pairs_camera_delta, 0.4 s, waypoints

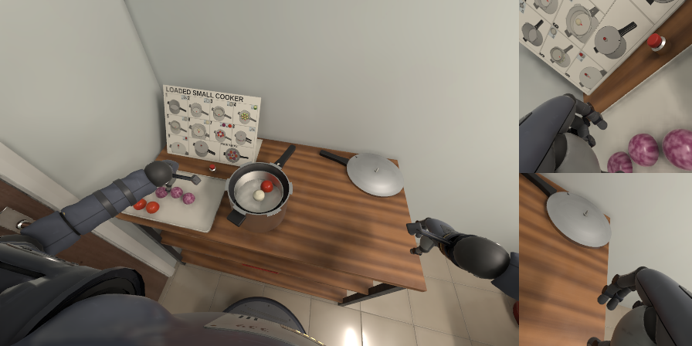R 451 198 596, 0 61 79, 51 -68 53, 42, tips 14 18 124, 24 75 126, 7 76 125, -10 40 66, -21 39 59. L -337 34 786, -35 58 74, 3 80 -61, 38, tips 15 -10 124, 15 -83 126, 7 -43 74, -10 -40 66, -21 -40 59. Base. Camera 727, 0 -61 -80

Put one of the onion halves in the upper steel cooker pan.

R: grip=-1 thumb thumb_x=+0 thumb_y=+0 thumb_z=+0 index index_x=+0 index_y=+0 index_z=+0 middle middle_x=+0 middle_y=-1 middle_z=+0 ring ring_x=+0 ring_y=+0 ring_z=+0 little little_x=+0 little_y=+0 little_z=+0 | L: position x=+1 y=+39 z=+48 rotation rx=+0.0 ry=+0.0 rz=+0.1 grip=-1 index index_x=+0 index_y=+0 index_z=+0 middle middle_x=+0 middle_y=+0 middle_z=+0 ring ring_x=+0 ring_y=+0 ring_z=+0 little little_x=+0 little_y=+0 little_z=+0 | base forward=+0 left=+0 turn_left=+0.0
